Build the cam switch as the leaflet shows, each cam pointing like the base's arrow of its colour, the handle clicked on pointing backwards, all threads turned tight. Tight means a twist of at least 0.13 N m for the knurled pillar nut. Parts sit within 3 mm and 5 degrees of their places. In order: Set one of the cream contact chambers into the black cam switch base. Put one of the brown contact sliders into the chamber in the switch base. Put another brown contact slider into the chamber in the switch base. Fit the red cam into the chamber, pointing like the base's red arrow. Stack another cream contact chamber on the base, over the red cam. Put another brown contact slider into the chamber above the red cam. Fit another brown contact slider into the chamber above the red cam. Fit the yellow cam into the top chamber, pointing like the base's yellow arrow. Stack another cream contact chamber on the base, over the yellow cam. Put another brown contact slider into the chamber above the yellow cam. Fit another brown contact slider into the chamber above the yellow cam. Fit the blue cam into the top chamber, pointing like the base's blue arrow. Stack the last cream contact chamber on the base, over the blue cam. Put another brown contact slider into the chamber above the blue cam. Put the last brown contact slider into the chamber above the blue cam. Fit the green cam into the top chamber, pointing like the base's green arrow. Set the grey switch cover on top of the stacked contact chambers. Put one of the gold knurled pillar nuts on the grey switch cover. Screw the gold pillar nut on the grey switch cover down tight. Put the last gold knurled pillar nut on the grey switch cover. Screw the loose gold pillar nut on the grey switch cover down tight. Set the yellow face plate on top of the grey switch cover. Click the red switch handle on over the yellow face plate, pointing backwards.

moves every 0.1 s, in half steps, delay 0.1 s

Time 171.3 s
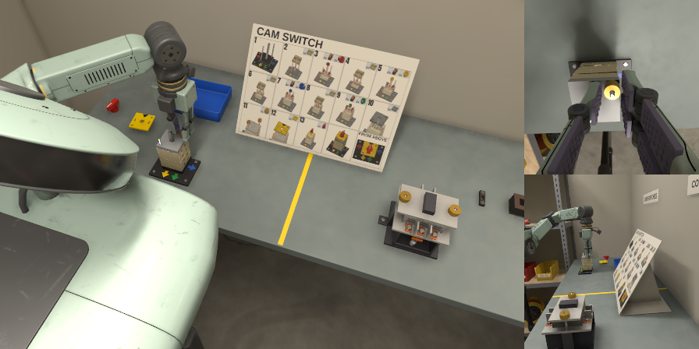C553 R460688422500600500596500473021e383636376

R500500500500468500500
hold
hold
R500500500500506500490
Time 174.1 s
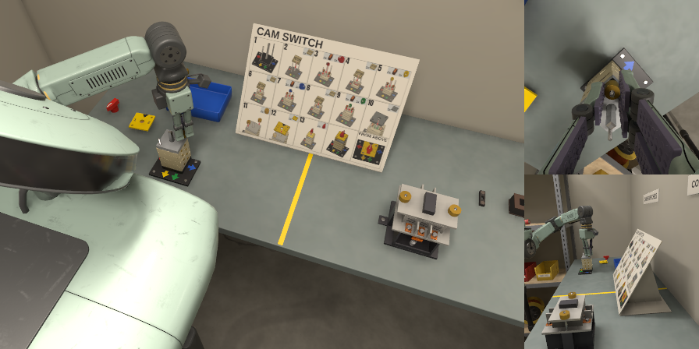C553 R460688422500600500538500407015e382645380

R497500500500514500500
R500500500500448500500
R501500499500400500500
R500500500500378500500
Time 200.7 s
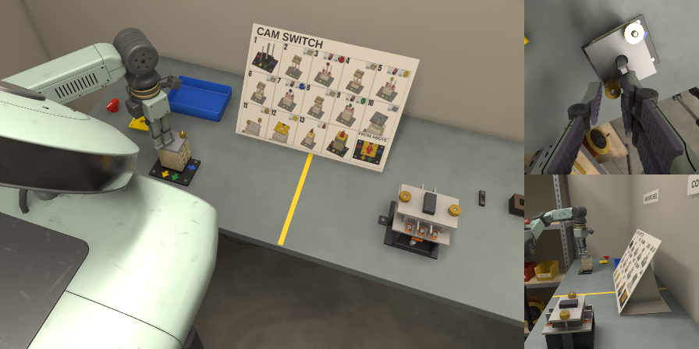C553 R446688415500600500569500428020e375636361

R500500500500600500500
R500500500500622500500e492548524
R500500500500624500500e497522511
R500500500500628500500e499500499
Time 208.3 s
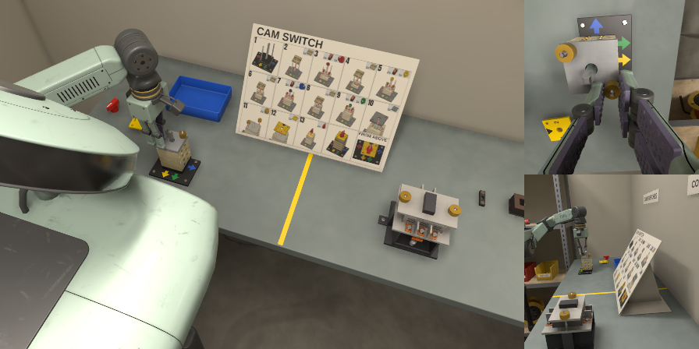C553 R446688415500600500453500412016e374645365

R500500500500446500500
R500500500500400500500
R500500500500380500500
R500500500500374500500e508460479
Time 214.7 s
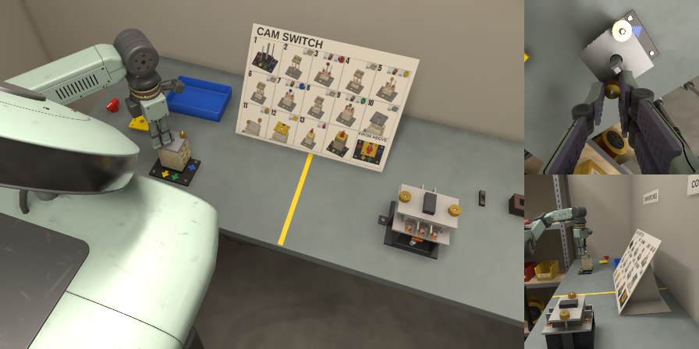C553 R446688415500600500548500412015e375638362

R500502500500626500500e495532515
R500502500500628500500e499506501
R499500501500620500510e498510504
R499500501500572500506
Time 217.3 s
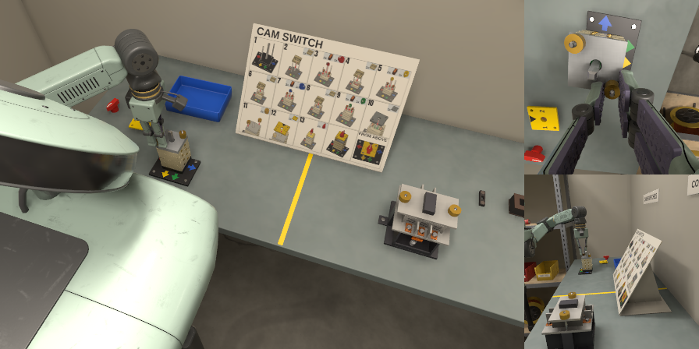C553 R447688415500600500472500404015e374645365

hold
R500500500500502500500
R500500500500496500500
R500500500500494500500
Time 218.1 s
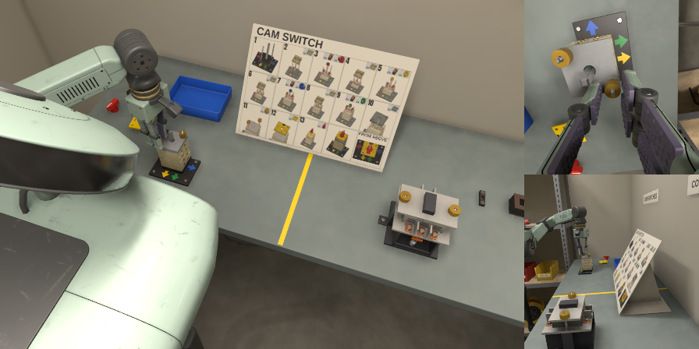C553 R446688416500600500458500409021e374644364

R499500499500374500500e508458479
R500500500500374500500e502486493
R500500500500382500490e501498499
R500500500500426500500
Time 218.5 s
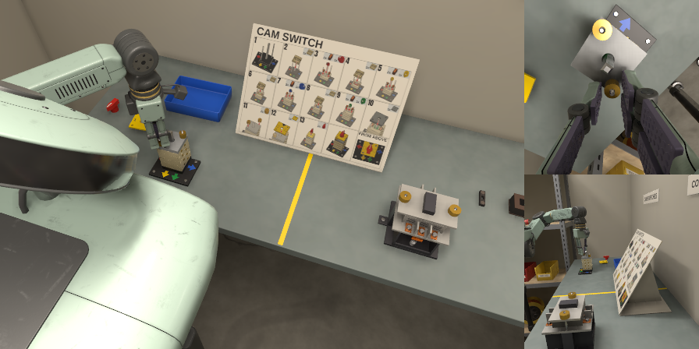C553 R446688415500600500541500409021e375636360

R500500500500486500500
R500500500501552499500
R500500500500600500500
R500500500500622500500
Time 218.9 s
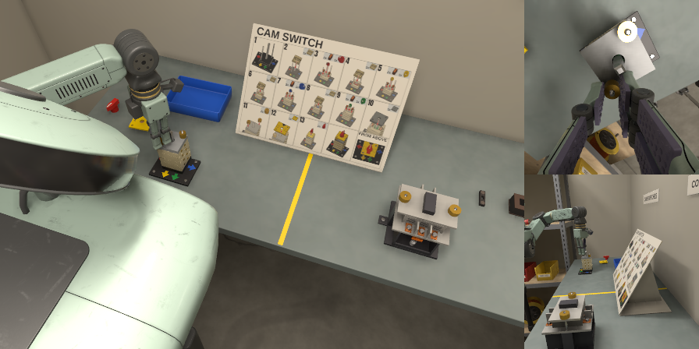C553 R446688415500600500556500417015e375638361

R500500500500624500500e496532517
R500500500499624499500e498508504
R500500500500618500510e500498500
R499500501500570500506
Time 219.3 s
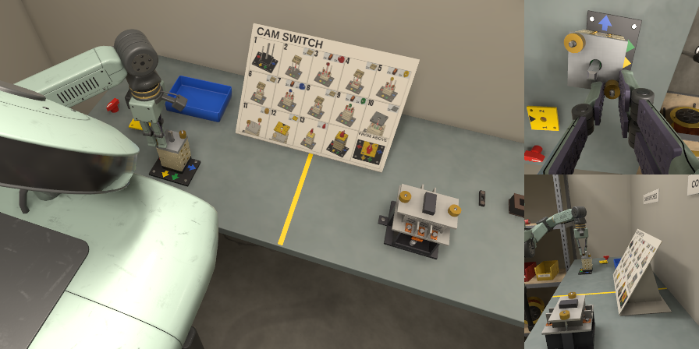C553 R446688415500600500473500404015e373645365

R500500500500512500500
R500500500500448500500
R500500500500402500500e510444472
R500498500500376500500
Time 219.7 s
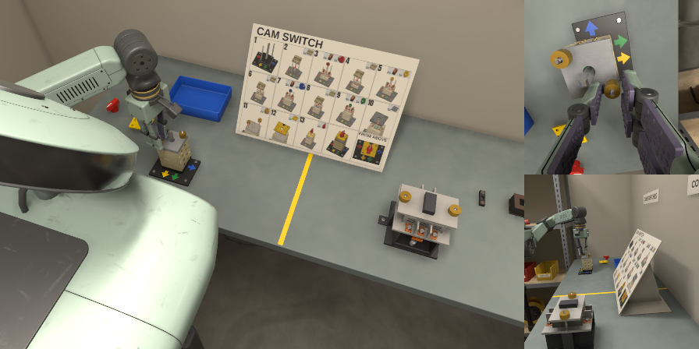C553 R446688415500600500457500410021e374644364

R500498500500374500500e508464482
R500500500500372500500e500498500
R500502500500384500490e499500499
R500500500500430500500
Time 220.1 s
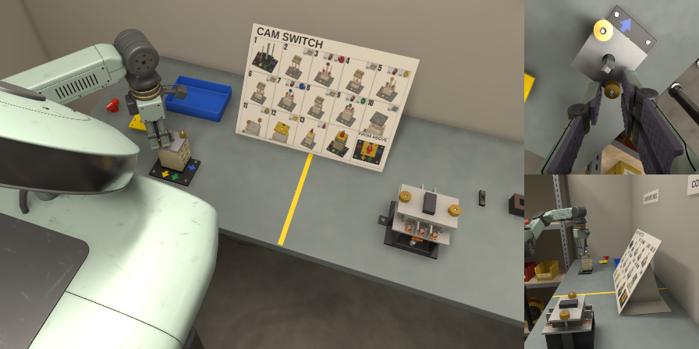C553 R446688415500600500542500409021e375636361

R500500500500486500500
R500500500500552500500
R500500500500598500500
R500500500500622500500
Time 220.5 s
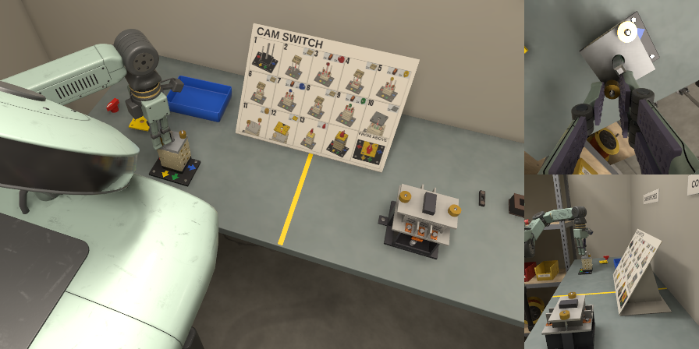C553 R446688415500600500556500417015e375637361

R500500500499628499500e492540518
R500500500500628500500e498510504
R499500501500616500510e500496497
R499500501500572500506
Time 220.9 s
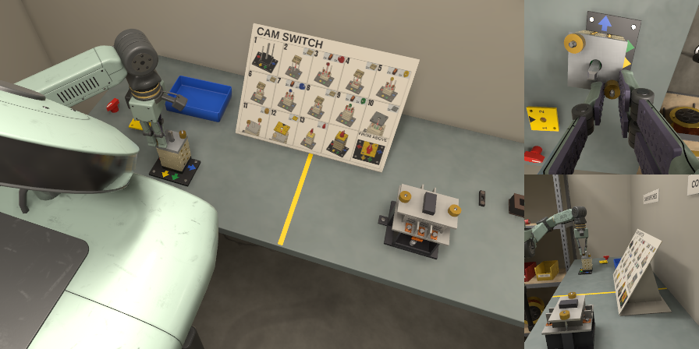C553 R446688415500600500473500404015e374645365

R499500501500514500500
R501500499500448500500
R501500499500402500500
R500500500500380500500e510448475
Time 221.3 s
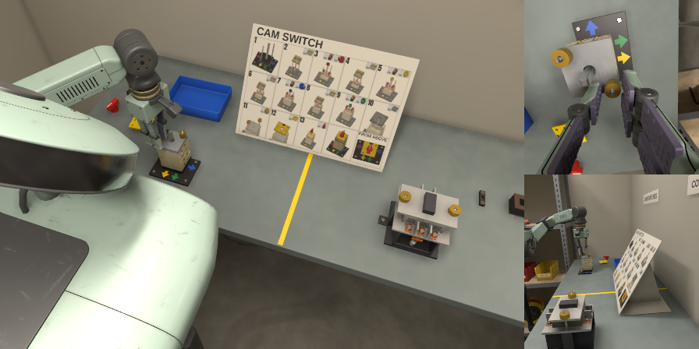C553 R446688415500600500457500409021e374643364

R499500501500372500500e507464481
R500500500500374500500e500492494
R500500500500380500500e500500500
R500500500500422500500e499504501
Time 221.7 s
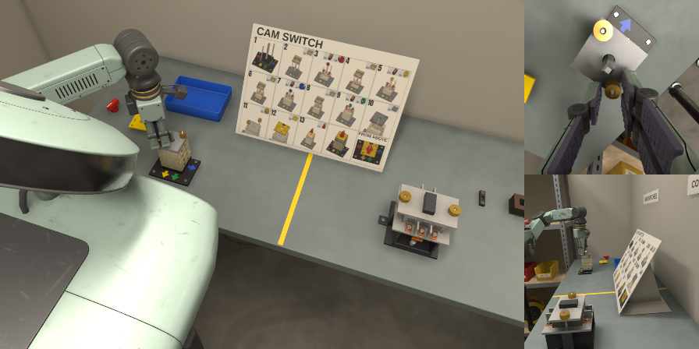C553 R446688415500600500542500409021e375636361

hold
hold
hold
R500500500500506500486
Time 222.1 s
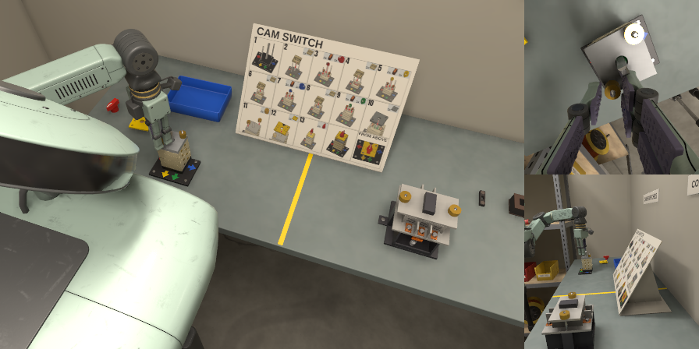C553 R446688415500600500570500429021e375636361

R500500500500518500500
R500500500500558500500
R500500500500600500500
R500500500500620500500e493544522
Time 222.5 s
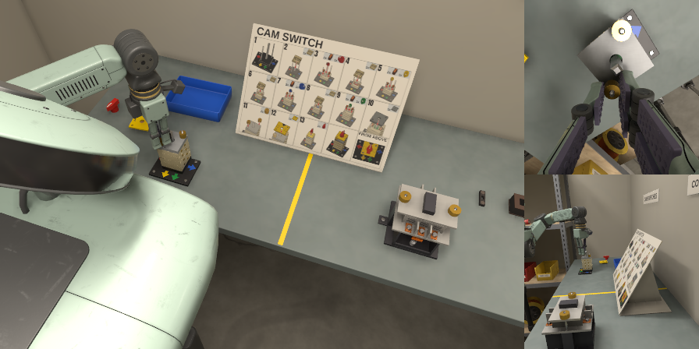C553 R446688415500600500548500412015e374639362

R500500500500624500500e497522511
R500500500500626500500e500500500
R500500500500620500510e498510504
R499500501500574500506
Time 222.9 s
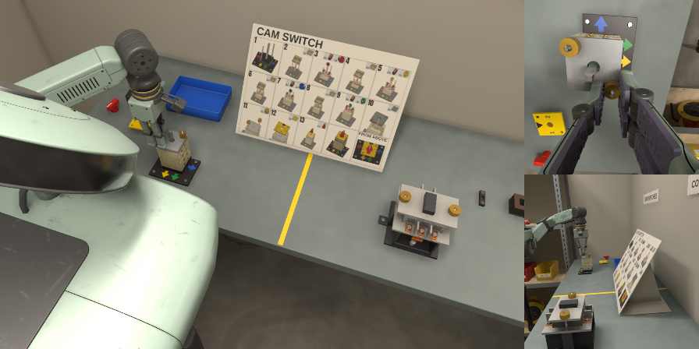C553 R446688415500600500463500407015e374645365

R499500501500514500500
R500500500500448500500
R501500499500402500500
R500500500500380500500
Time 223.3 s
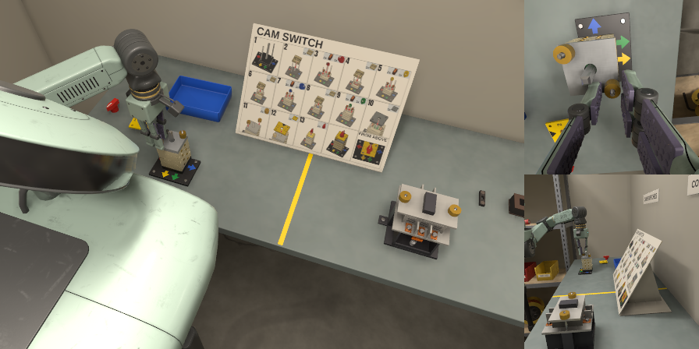C553 R446688415500600500466500406021e374645365

R500500500500374500500e507458478
R500498500500374500500e503480489
R500500500500382500487e500496497
R500500500500426500500
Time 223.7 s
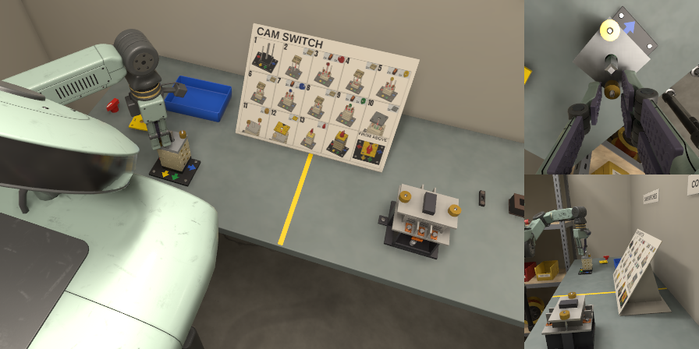C553 R446688415500600500551500414021e375636361

R500500500500486500500
R500500500500552500500
R500500500501600499500
R500500500501622499500
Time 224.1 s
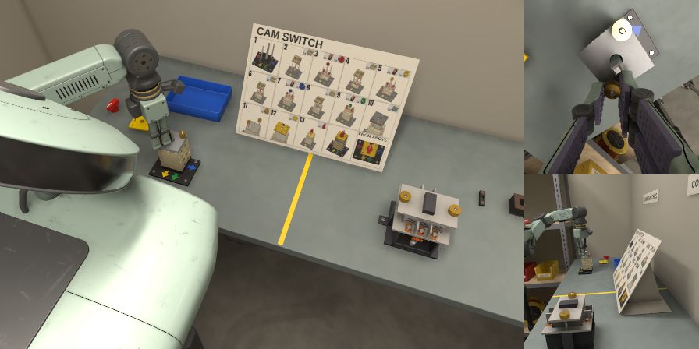C553 R446688415500600499549500413015e375638362

R500500500500628500500e496532517
R500500500500626500500e501498501
R500500500500616500510e500500500
R500500500500572500507
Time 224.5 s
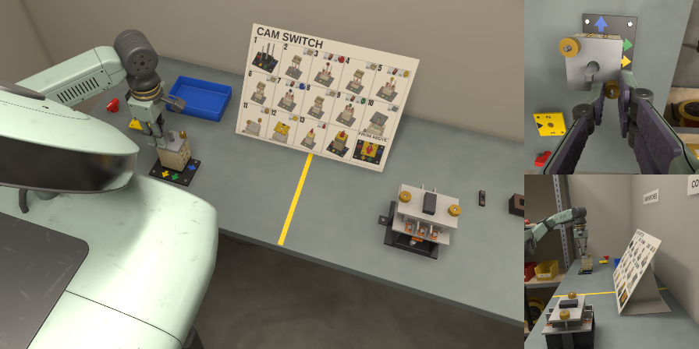C553 R446688415500600500463500407014e373645365

R500500500500514500500
R500498500500448500500
R500498500500402500500
R500500500500378500500e513432467
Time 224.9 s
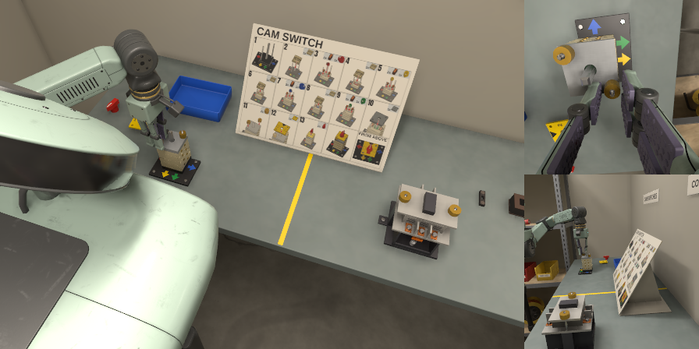C553 R446688415500600500465500406021e374644364

R500500500500372500500e510456478
R499500499500372500500e503484492
R500500500500380500486e499500499
R499500501500430500500
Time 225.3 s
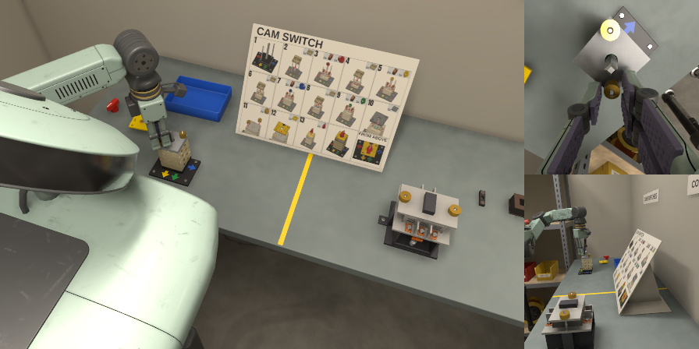C553 R446688415500600500551500414021e375636360

R500500500500486500500
R500500500500552500500
R500500500500600500500
R500500500500622500500
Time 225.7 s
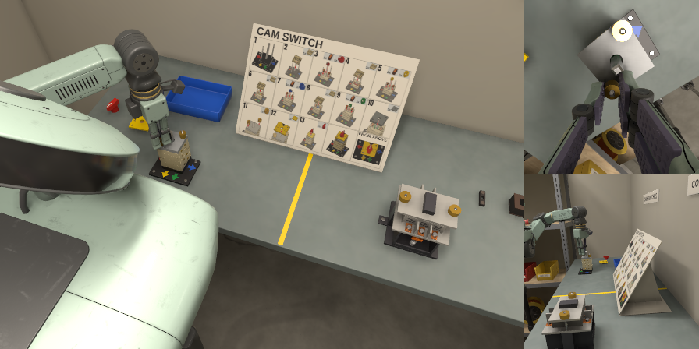C553 R446688415500600500548500412015e375637361

R500500500500626500500e495532515
R500500500500628500500e498510504
R499500501500618500510e499500499
R499500501500574500507
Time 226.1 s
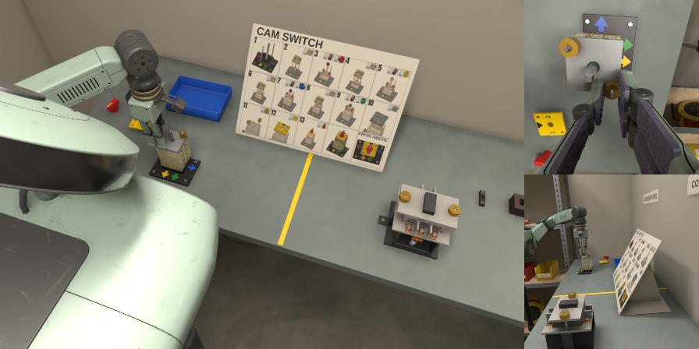C553 R446688415500600500463500407014e374645365

R499500501500514500500
R500500500500448500500
R501500499500400500500e508444474
R501500499500378500500
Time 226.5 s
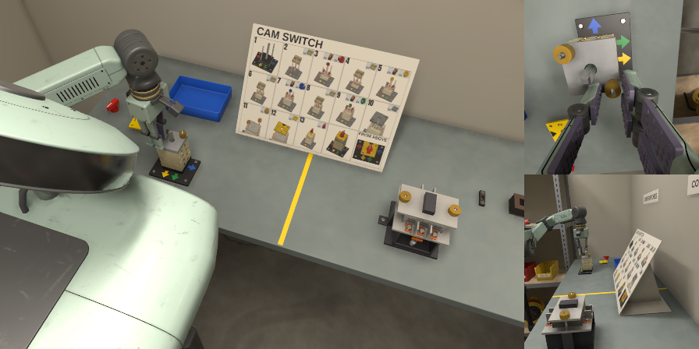C553 R446688416500600500466500406021e374644364

R500498500500374500500e508464482
R500500500500374500500e499498496
R500500500501380499500e500498497
R500500500500424500500
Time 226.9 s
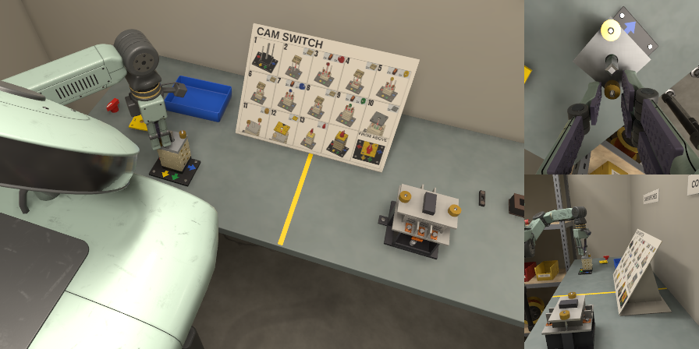C553 R446688415500600500552500414021e375636361

R499500499500470500500
R500500500
hold
R500498500500502500486
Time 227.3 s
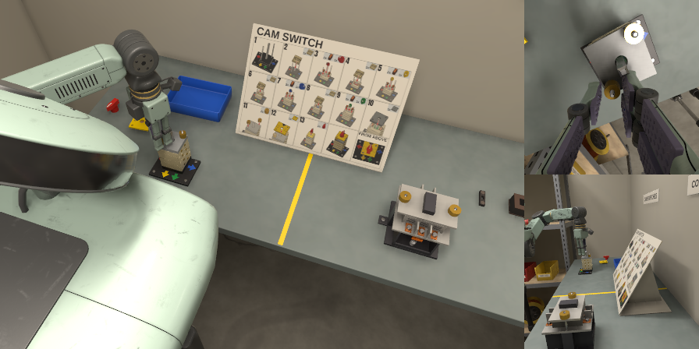C553 R446688415500600500570500429021e375634360

R500500500500506500500
R500500500500518500500
R500500500500558500500
R500500500500598500500
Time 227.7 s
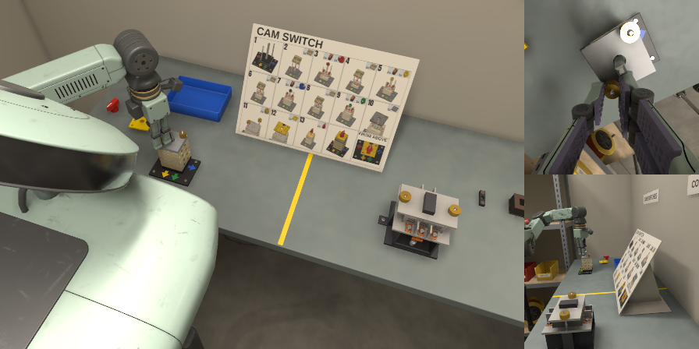C553 R446688415500600500563500423015e375635360

R500500500500624500500
R500500500500626500500e495538518
R500500500500626500500e498510504
R499500501500616500510e500498497
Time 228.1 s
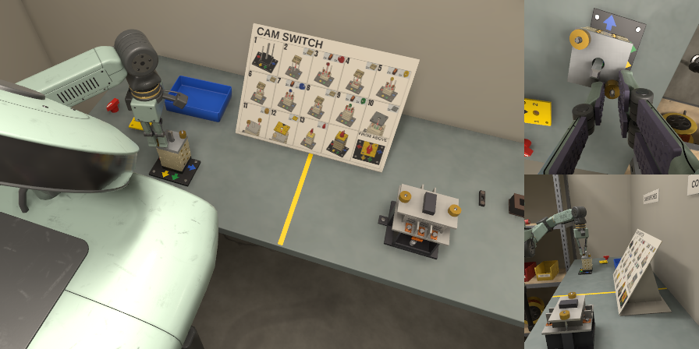C553 R446688415500600500484500401014e373645365

R499500501500572500507
R499500501500518500500
R500500500500482500500
R501500499500464500500
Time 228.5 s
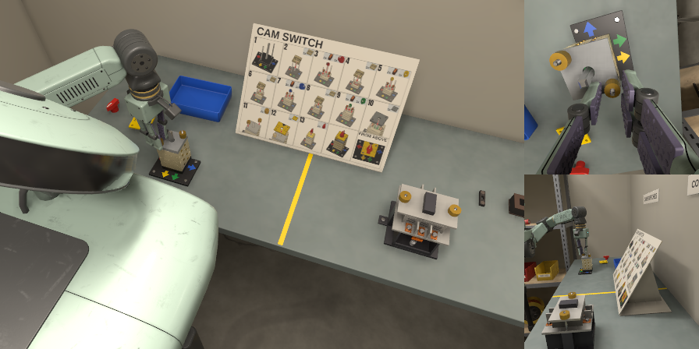C553 R446688416500600500447500415021e373645365

R501500499500460500500
R500500500500458500500
R500500500500458500500e505472488
R500500500500452500500
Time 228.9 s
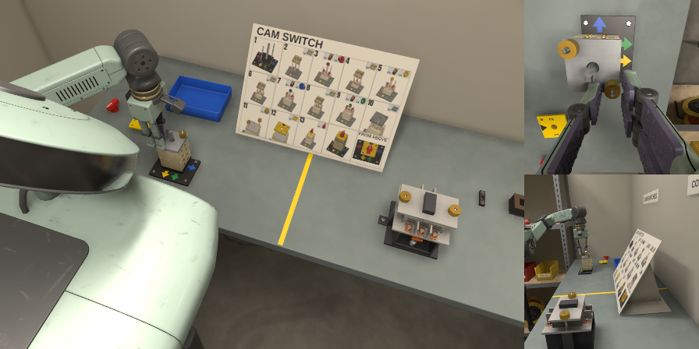C553 R446688415500600500473500404021e374641363

R500500500500424500500e505474488
R499500499500396500500e505484490
R500500500500378500500e500498497
R500500500500380500486e500500500
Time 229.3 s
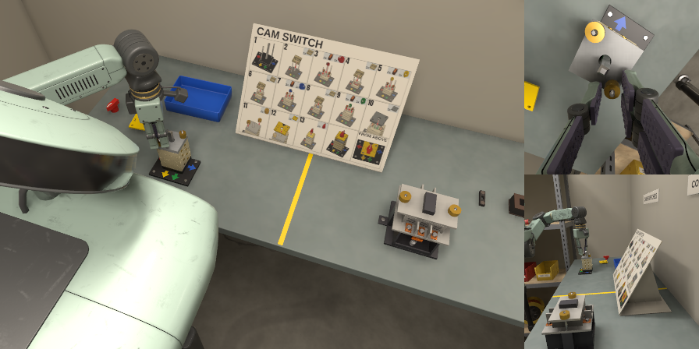C553 R446688415500600500532500405021e375636361

R500500500500430500500
R500500500500486500500
R500500500500552500500
R500500500500598500500
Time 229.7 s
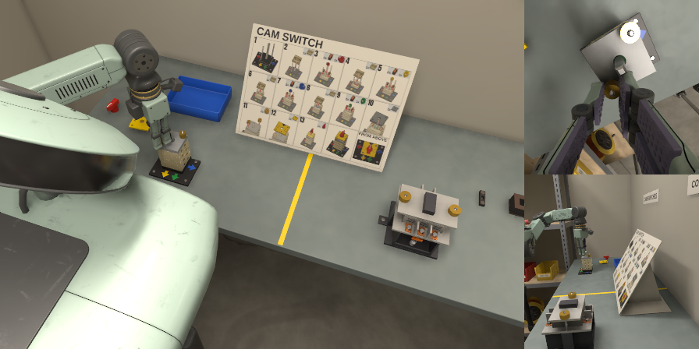C553 R446688415500600500563500423016e375636361

R500500500500624500500e490554525
R500500500500624500500e495534515
R500500500500594500500e498514507
R500500500500482500500e500498500
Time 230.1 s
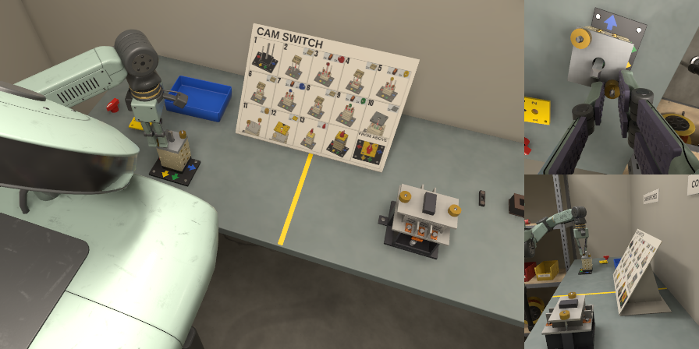C553 R446688415500600500488500401014e374645365

hold
hold
hold
hold
R500500500500498500510
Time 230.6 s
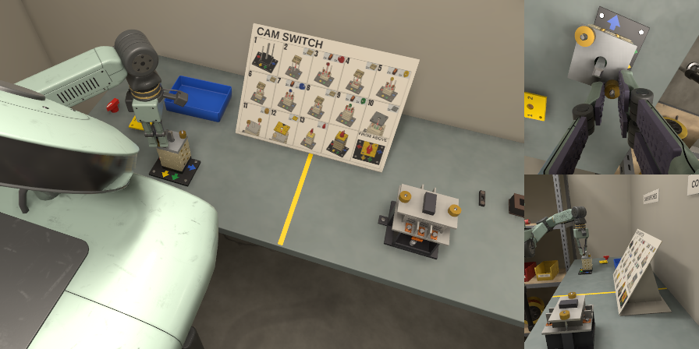C553 R446688415500600500504500400014e374645365

R500494500500498500507
R500470500
R499440501500500500540
R494412511500504500540
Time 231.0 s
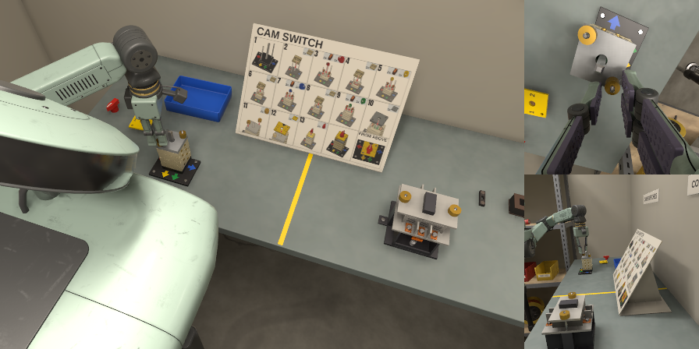C553 R446684415500600500504500400021e374644365

R484410528500506500540
R469458555499510501540
R455518581499514501540e506506519
R449568589500518500540e501516513
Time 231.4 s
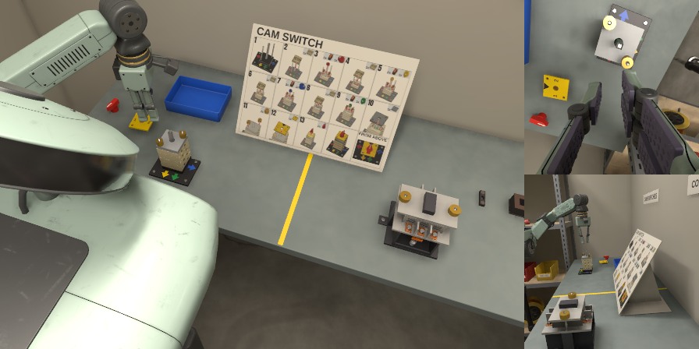C553 R442672423500600500499500400021e377638367

R449582587500518500540e498530518
R452590584500518500540
R453592585501518501536
R455596581503516500500
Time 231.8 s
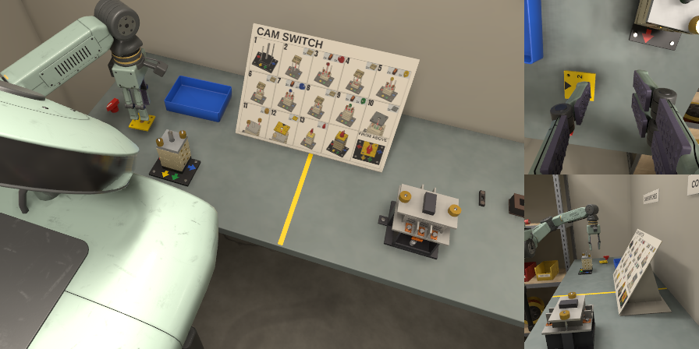C553 R432688441500600499487499401049e377644371

R458594570503514500500
R468588554
R483568532501504501500
R494540514
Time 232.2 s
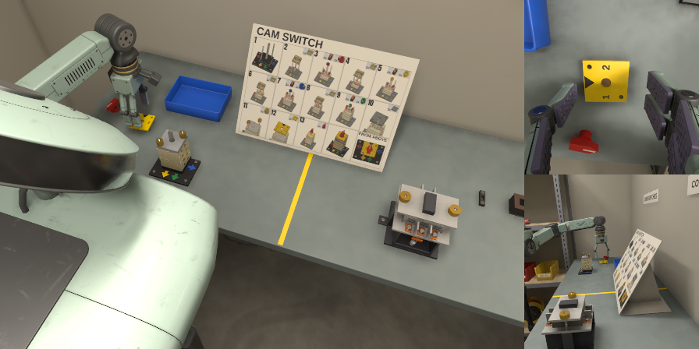C553 R424705454500600499479499402072e377655377

R498516504
hold
hold
R500510500500502500500
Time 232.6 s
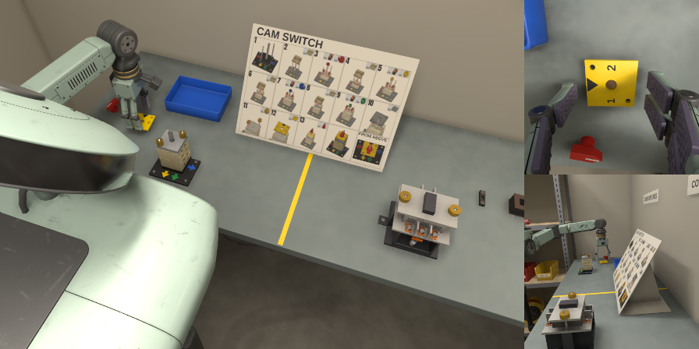C553 R424709455500600500479500402072e377657378

R500520500
R500524500
R500518500
R500512500
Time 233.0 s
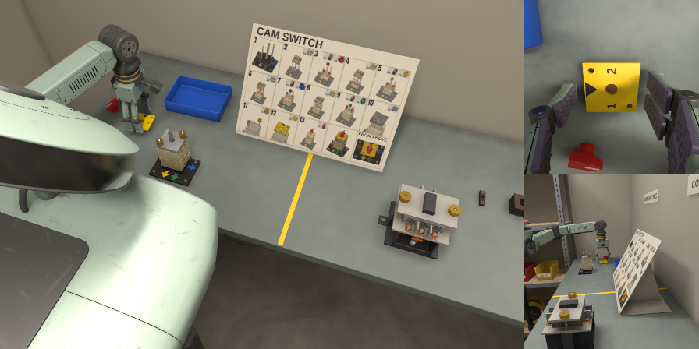C553 R424712455500600500478500403072e377659378

R500506500
R500504500
hold
R500500500500500500482
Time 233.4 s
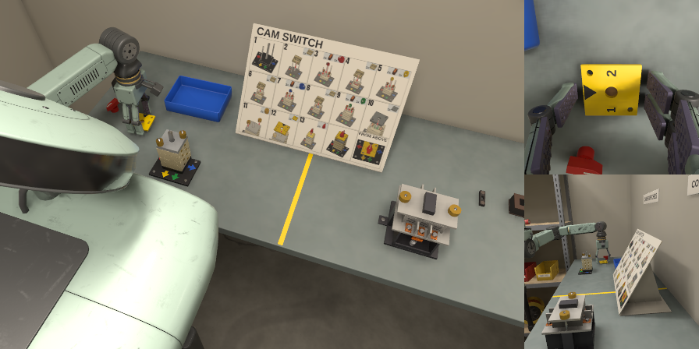C553 R424714455500600500478500403072e377660378

hold
hold
hold
hold
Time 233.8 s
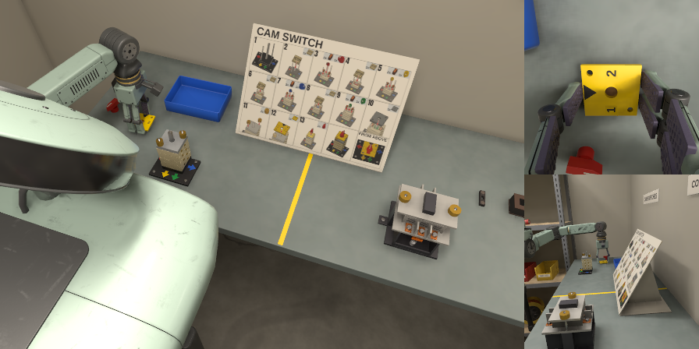C553 R424714455500600500478500403058e377660378

hold
R500484500
R500458500
R503426497
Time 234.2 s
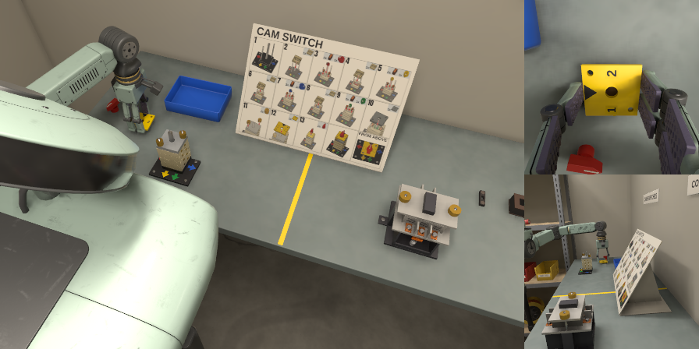C553 R424712455500600500478500403058e377659378

R508400490500502500500
R515388484500504500500
R523390471500506500500
R538404455500506500500
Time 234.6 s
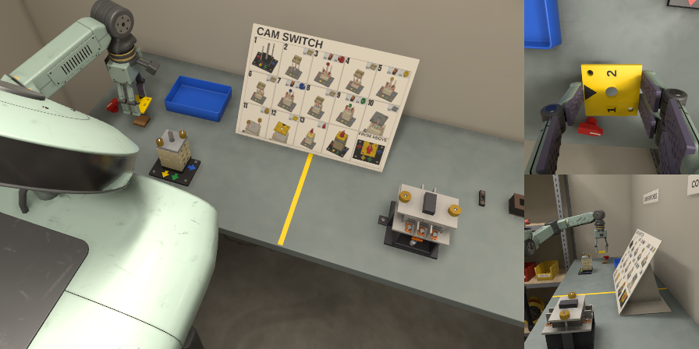C553 R426691453500600500476500403058e379650378

R552430435500506500500
R565456420499506499500
R571480412499506499500
R574494406497506500500
